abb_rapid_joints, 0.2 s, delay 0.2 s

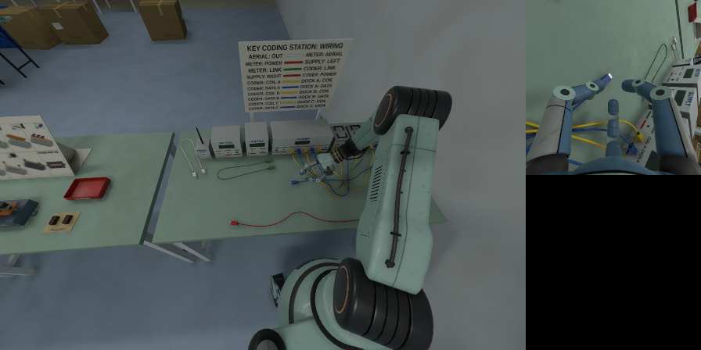R joints 30 55 92 48 67 -94, 456 -91 75, 2 74 -67, 88 31 37, 30, tips 0 -23 147, 20 11 146, -20 11 147. Torso joints 307. Base. Head -11 56. Camera 39 196 767, 54 -11 -83, -19 -98 0
MoveAbsJ [30.2,55.4,91.6,47.8,66.9,-94.3], vmax, fine, tool0;
g_MoveTo 29.7;
Set_thumb [0.0,-22.8,146.8];
Set_index [19.9,11.3,146.2];
Set_middle [-19.8,11.4,146.6];
Set_torso [307.3];
Set_base [0.0,0.0,0.0];
Set_head [-11.2,56.3];

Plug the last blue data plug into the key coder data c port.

MoveAbsJ [27.2,58.5,91.2,47.8,65.1,-96.9], vmax, fine, tool0;
Set_index [19.3,11.4,146.1];
Set_middle [-19.8,11.3,146.7];
Set_base [0.1,0.0,0.0];
